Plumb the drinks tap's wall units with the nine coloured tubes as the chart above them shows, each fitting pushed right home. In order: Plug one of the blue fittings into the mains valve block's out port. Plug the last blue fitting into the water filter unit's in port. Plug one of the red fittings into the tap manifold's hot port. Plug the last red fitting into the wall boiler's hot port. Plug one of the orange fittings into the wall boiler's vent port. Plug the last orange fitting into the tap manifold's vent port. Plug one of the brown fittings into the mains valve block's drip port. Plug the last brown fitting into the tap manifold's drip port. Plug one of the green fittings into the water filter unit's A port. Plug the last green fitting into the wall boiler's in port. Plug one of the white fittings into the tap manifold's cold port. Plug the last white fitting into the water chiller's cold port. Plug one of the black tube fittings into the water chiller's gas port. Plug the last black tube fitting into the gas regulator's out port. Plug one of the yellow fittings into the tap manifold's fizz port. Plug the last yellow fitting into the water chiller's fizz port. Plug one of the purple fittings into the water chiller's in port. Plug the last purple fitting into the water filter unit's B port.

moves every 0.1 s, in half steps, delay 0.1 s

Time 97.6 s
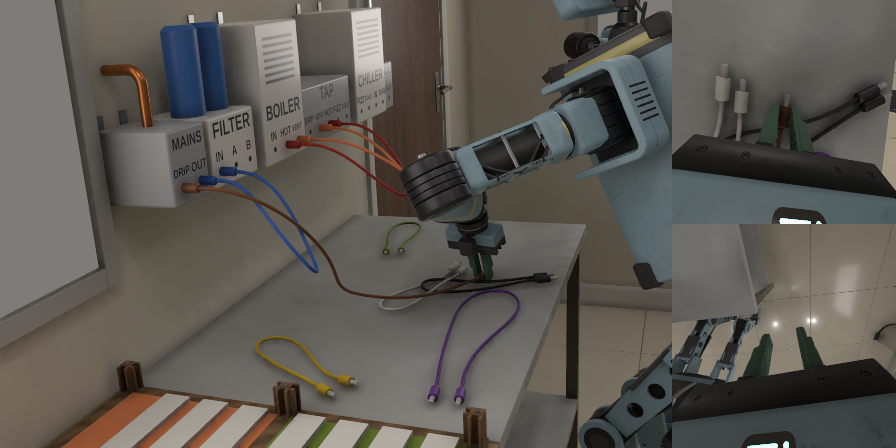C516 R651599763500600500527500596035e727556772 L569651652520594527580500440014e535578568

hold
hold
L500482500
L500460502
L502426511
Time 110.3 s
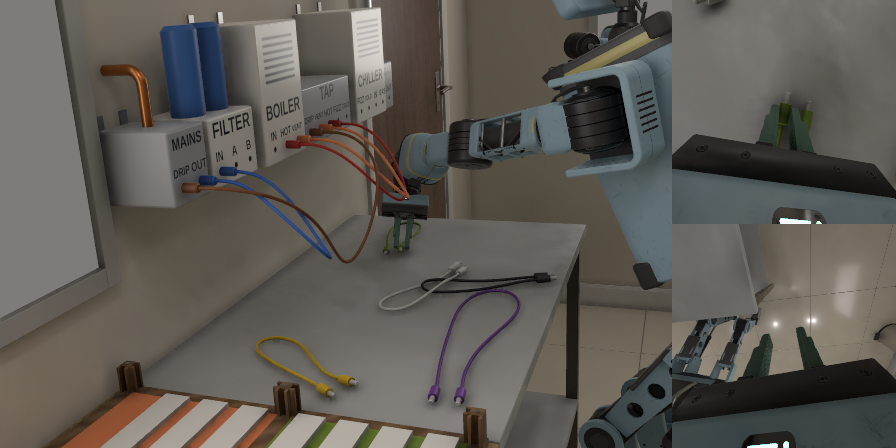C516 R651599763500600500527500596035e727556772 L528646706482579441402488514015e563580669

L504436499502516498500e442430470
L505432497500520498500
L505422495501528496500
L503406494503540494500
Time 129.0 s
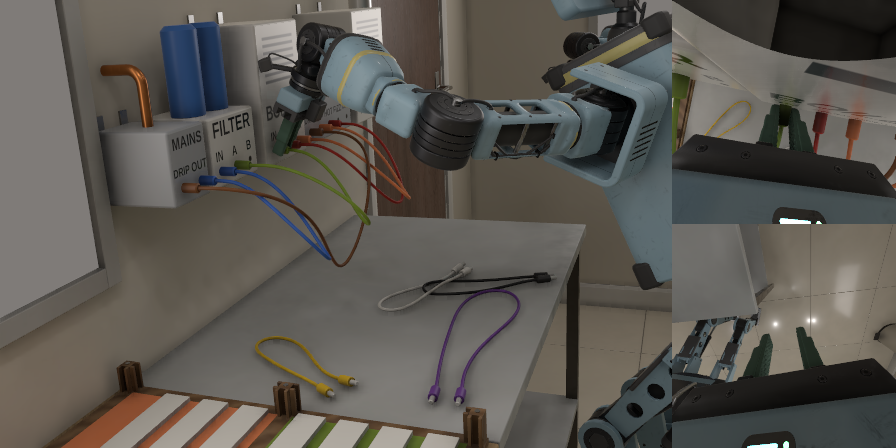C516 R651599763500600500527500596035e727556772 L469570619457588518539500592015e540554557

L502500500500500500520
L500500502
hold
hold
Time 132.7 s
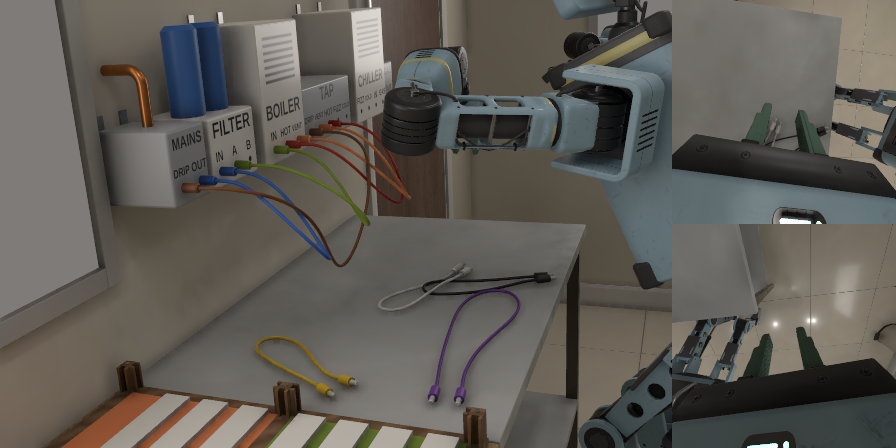C516 R651599763500600500527500596035e727556772 L567590678523590536584500446035e528555588

L528620470500508500500e504552476
L511622463e509552461
L483614456e516544444
L456604452500500500500e522534433
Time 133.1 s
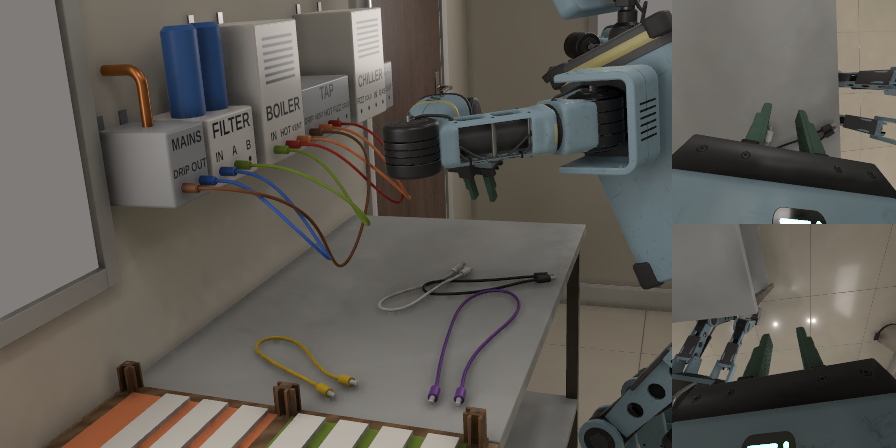C516 R651599763500600500527500596035e727556772 L573620672527590534578500438035e529569580

L443588453e523522437
L446574458
L464554473
L482536489
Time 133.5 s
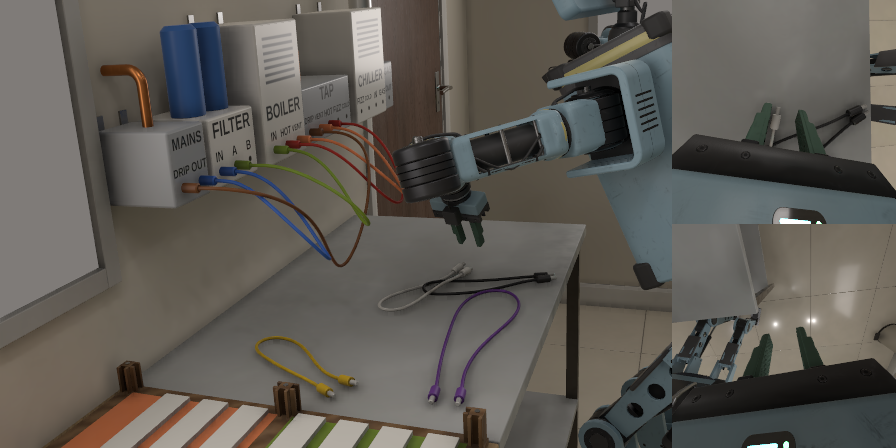C516 R651599763500600500527500596035e727556772 L562638662527590534579500438035e533573570

L492518497
hold
hold
hold
L508502510500500500478
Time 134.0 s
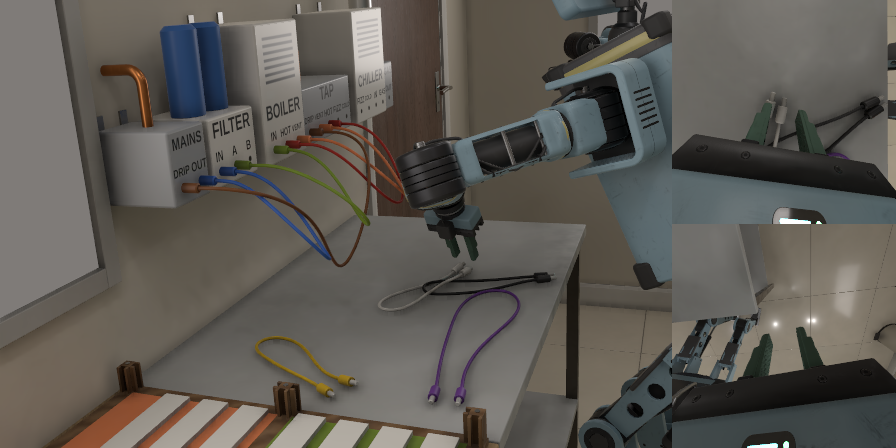C516 R651599763500600500527500596035e727556772 L561641661527590534579500438035e534573569

L517508519502500498500
L522516526
L520522524502502498500
L514528515
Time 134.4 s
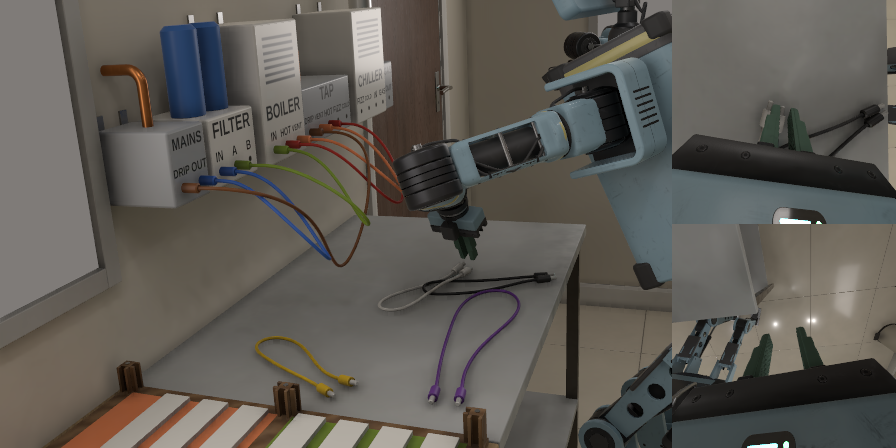C516 R651599763500600500527500596035e727556772 L564644666528589535578500438013e532576575

L503532505
L500526502
L500518500
hold
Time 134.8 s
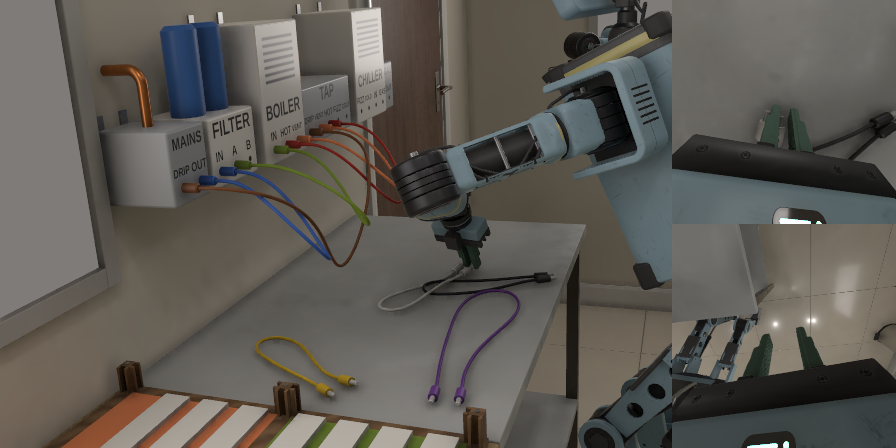C516 R651599763500600500527500596035e727556772 L565650667528589535578500437013e532579576

L500502500500500500530
hold
hold
hold
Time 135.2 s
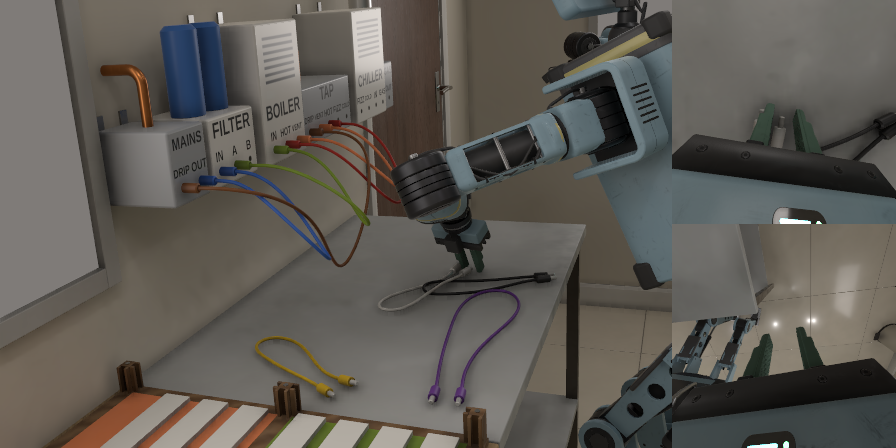C516 R651599763500600500527500596035e727556772 L565650667528589535578500437035e532579576

hold
hold
L500498500500500500480
L498498498
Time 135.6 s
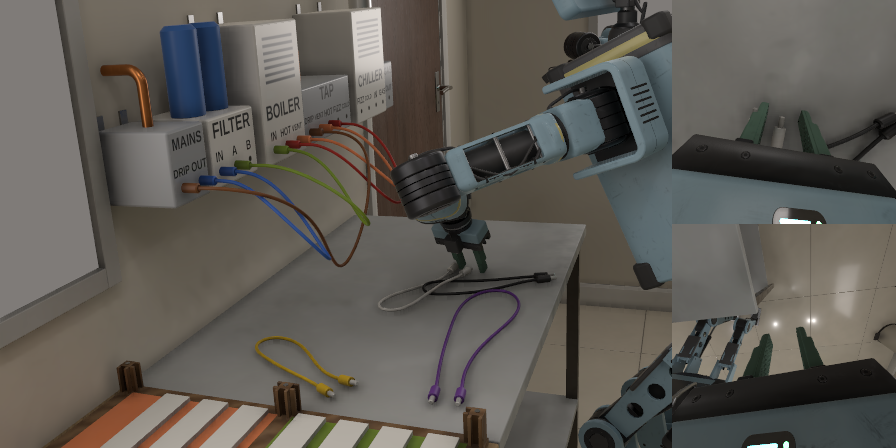C516 R651599763500600500527500596035e727556772 L565650667528589535578500437043e532579576

L494500491502498500500
L487500483
L482500476
L482502476
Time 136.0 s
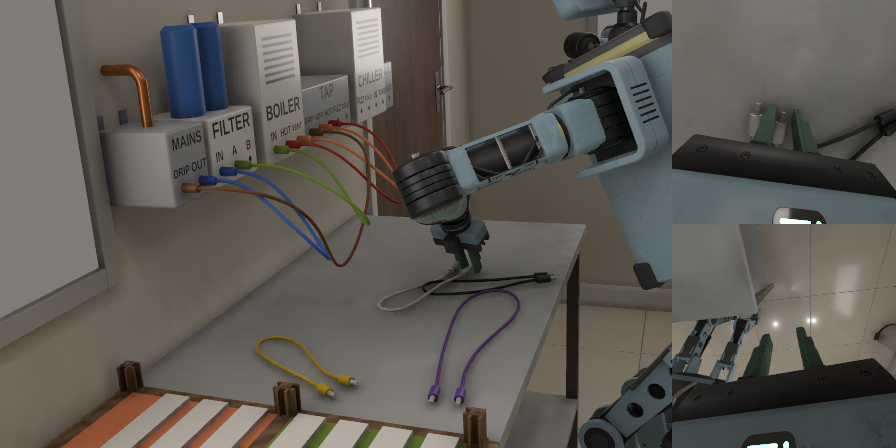C516 R651599763500600500527500596035e727556772 L563650664528589536578501438023e533578572

L485502481
L490500486
L493500493
hold
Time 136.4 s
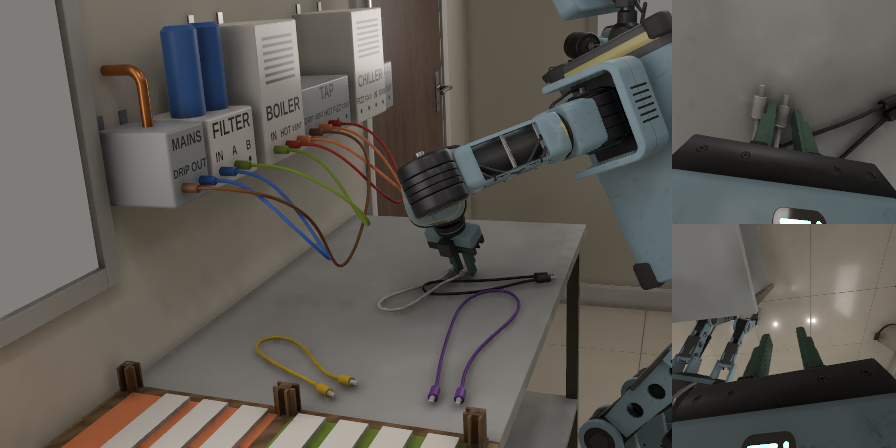C516 R651599763500600500527500596035e727556772 L560650661528589536579501438023e535577569

hold
L502500500498500500477
hold
hold
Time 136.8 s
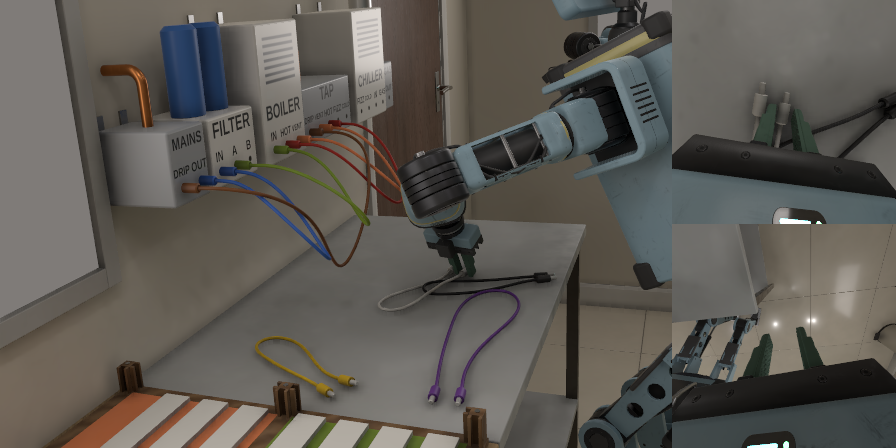C516 R651599763500600500527500596035e727556772 L560650661528589536579500438016e534577569

hold
hold
hold
L500482500e498486498
L501462504502496500500
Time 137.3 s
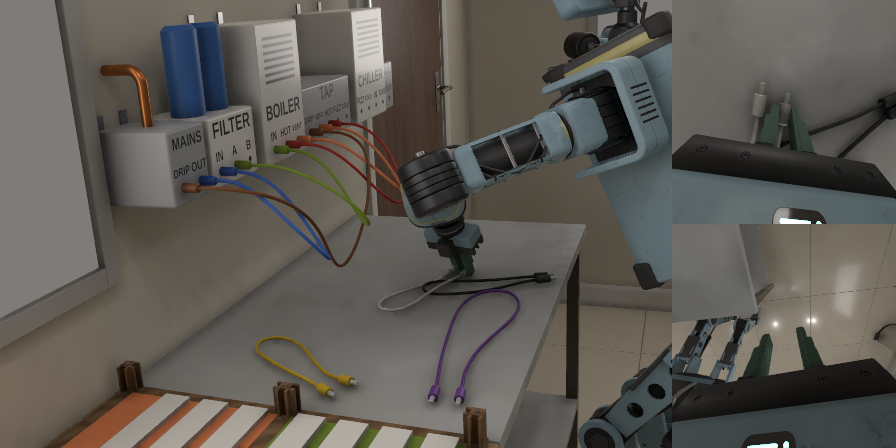C516 R651598763500600500527500596035e727556772 L560649661528589536579500438015e534576569

L512440522500482500500
L527426541500470498500
L538428562500458498500
L542438572500450500500
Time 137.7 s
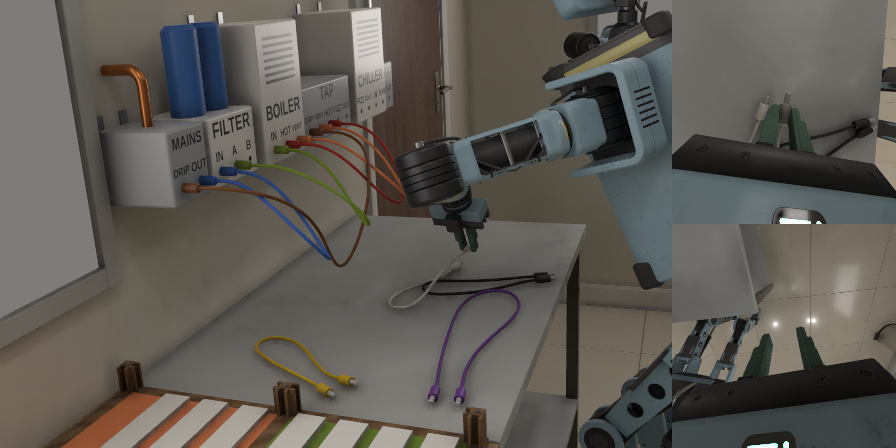C516 R651599763500600500527500596035e727556772 L564636667522589540588500452015e533574571

L530436574500448500500
L512424571502446498500
L493416562502446498500
L478410553500446498500
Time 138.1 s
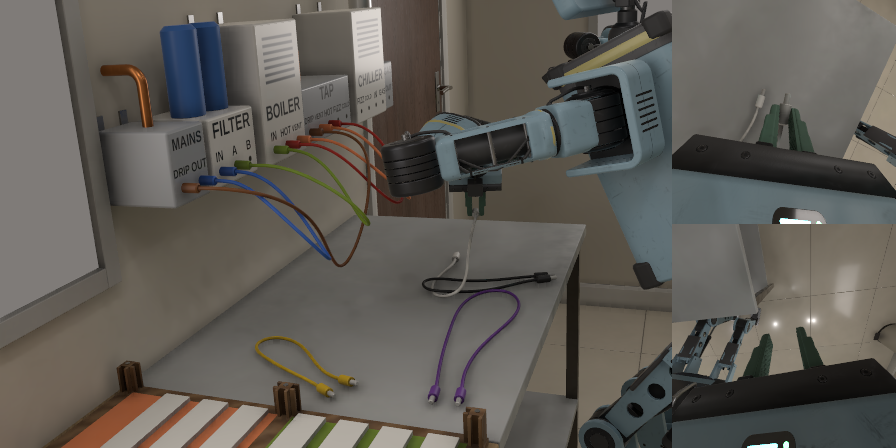C516 R651599763500600500527500596035e727556772 L569619684502589546600500495015e527572593

L463408546500444498500
L455410539500446500500e496448558
L445412533500446500500e500444549
L440412528500446500500e503448543
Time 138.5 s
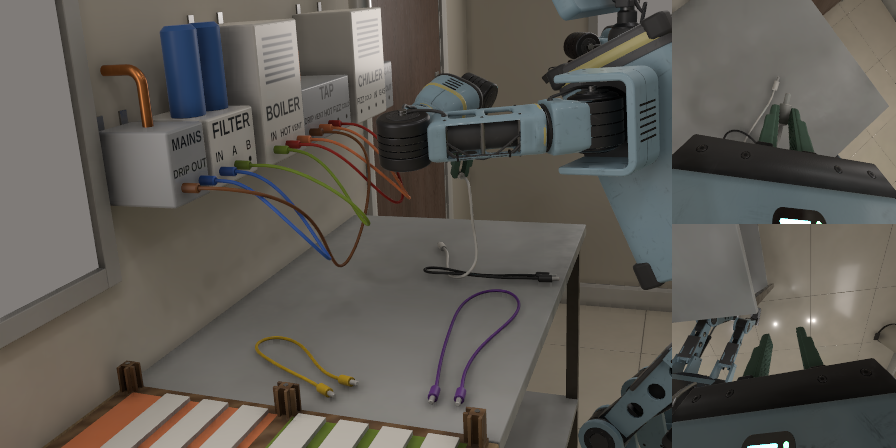C516 R651599763500600500527500596035e727556772 L559599693484589543593500536015e526562606

L433418525500446500500e504450535
L427422520500446500500
L422424515500446500500
L417430512500446500500
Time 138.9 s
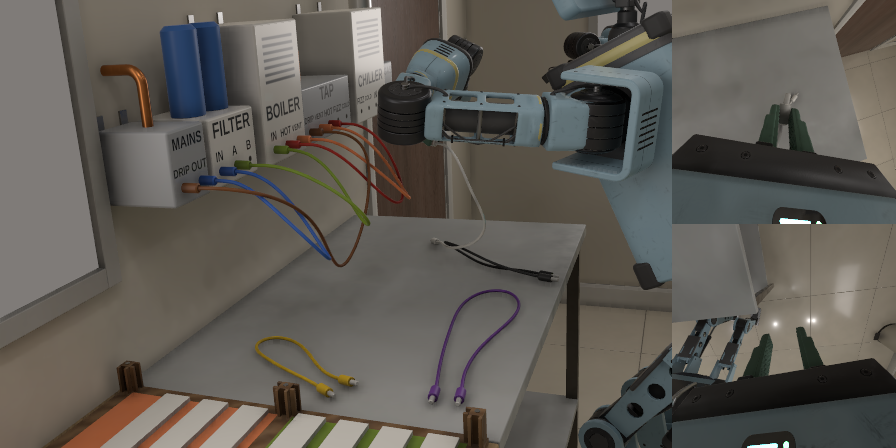C516 R651599763500600500527500596035e727556772 L545583697470589535574499567015e527554612

L412434513500448500500
L410440515500452502500
L411462519500464502500
L416486526500480502500e510484524
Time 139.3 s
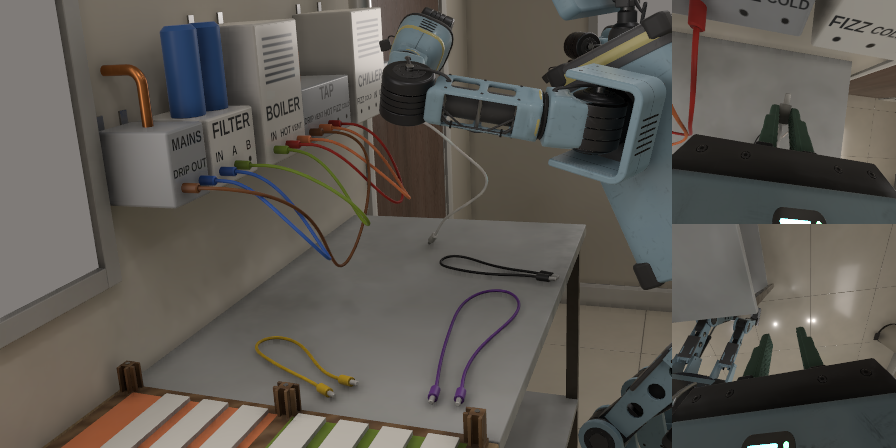C516 R651599763500600500527500596035e727556772 L526569701459589521544499590015e529546618

L437502523500492502500e505494517
L461506515
L483506507
hold
